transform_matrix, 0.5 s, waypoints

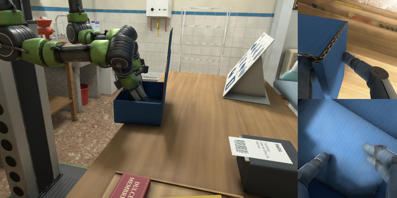R 507 -80 891, 34 25 -90, 69 -72 6, 60, tips 0 -41 147, 12 33 147, -12 39 149. L 465 69 890, 29 -17 -94, -11 97 -21, 4, tips 0 -2 143, 12 -22 145, -12 -23 145. Base. Camera 715 -779 1206, -23 90 -37, 97 25 3
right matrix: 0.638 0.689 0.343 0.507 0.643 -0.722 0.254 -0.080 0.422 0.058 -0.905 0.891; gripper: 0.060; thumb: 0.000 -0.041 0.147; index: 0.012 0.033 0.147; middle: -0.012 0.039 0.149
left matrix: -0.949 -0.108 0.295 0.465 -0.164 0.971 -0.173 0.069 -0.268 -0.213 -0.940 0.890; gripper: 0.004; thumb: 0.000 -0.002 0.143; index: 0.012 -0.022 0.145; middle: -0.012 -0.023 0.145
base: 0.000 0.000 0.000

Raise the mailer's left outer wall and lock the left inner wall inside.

right matrix: 0.907 0.263 0.329 0.529 0.111 -0.903 0.416 -0.027 0.407 -0.340 -0.848 0.974; gripper: 0.035; thumb: 0.000 -0.026 0.145; index: 0.012 0.020 0.146; middle: -0.012 0.023 0.146
left matrix: -0.948 -0.107 0.299 0.464 -0.162 0.972 -0.168 0.068 -0.273 -0.207 -0.939 0.890; gripper: 0.001; thumb: 0.000 -0.021 0.131; index: 0.012 -0.009 0.141; middle: -0.012 -0.005 0.139
